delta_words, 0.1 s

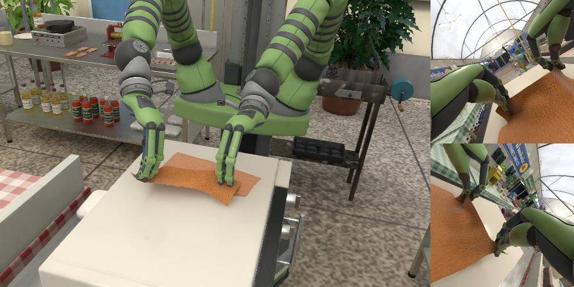R -122 403 599, -10 92 -38, 48 -29 -83, 1, tips 15 30 146, 24 46 145, 6 46 144. L 43 406 593, -17 82 -54, 25 57 79, 1, tips 14 -30 146, 24 -45 145, 6 -46 144. Camera 722, 2 48 87, 100 -5 0

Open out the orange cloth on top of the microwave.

R right 1 down 15 away 5 tipaway 5 cw 1 tipright 1 close 1t501513499i497489494m500495498 L right 4 down 16 away 10 tipaway 5 tipright 2 close 1t502487499i497510496m501505498
